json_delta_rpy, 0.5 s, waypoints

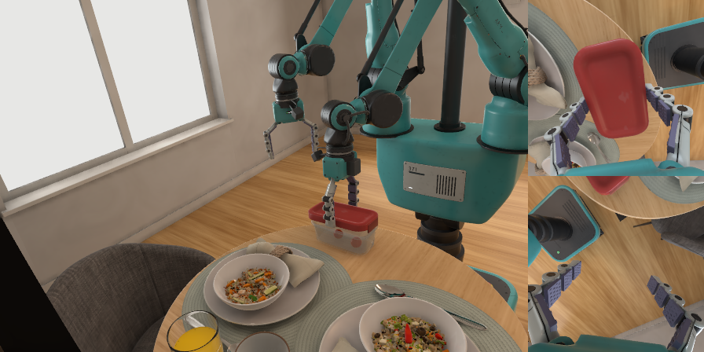R 360 -318 926, 0 0 -100, 70 -71 0, 116. L 451 -105 829, 9 4 -100, -100 0 -9, 97. Camera 1150 330 1328, -65 -64 -41, -65 75 -14

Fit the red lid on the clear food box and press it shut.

{"right": {"position": {"x": -0.2, "y": -0.2, "z": -0.1}}, "left": {"position": {"x": 5.0, "y": 5.4, "z": -10.0}, "grip": 0.79}}
